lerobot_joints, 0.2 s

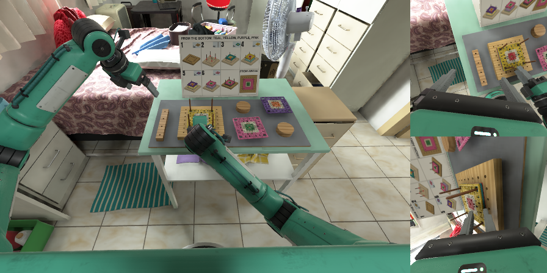R joints 29 3 -47 110 -16 -90 -45, 612 11 64, 81 1 -59, -59 0 -81, 23. L joints 67 41 -46 105 67 -98 -155, 648 214 222, 39 -19 -90, -43 -90 1, 108. Torso joints 530. Base. Camera 133 0 558, 65 -1 -76, -2 -100 0
{"right_j1.pos": 29.2, "right_j2.pos": 3.1, "right_j3.pos": -47.2, "right_j4.pos": 110.4, "right_j5.pos": -15.9, "right_j6.pos": -90.4, "right_j7.pos": -45.3, "right_grip.pos": 21, "left_j1.pos": 67.4, "left_j2.pos": 41.0, "left_j3.pos": -46.2, "left_j4.pos": 105.4, "left_j5.pos": 67.0, "left_j6.pos": -98.1, "left_j7.pos": -154.9, "left_grip.pos": 98, "t1.pos": 530.2, "forward.pos": 0.0, "left.pos": 0.0, "turn_left.pos": 0.0}

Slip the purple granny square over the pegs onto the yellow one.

{"right_j1.pos": 28.5, "right_j2.pos": 4.7, "right_j3.pos": -46.5, "right_j4.pos": 114.8, "right_j5.pos": -15.2, "right_j6.pos": -92.9, "right_j7.pos": -46.4, "right_grip.pos": 21, "left_j1.pos": 67.4, "left_j2.pos": 40.9, "left_j3.pos": -46.2, "left_j4.pos": 105.3, "left_j5.pos": 67.0, "left_j6.pos": -98.1, "left_j7.pos": -154.9, "left_grip.pos": 98, "t1.pos": 530.2, "forward.pos": 0.0, "left.pos": 0.0, "turn_left.pos": 0.0}
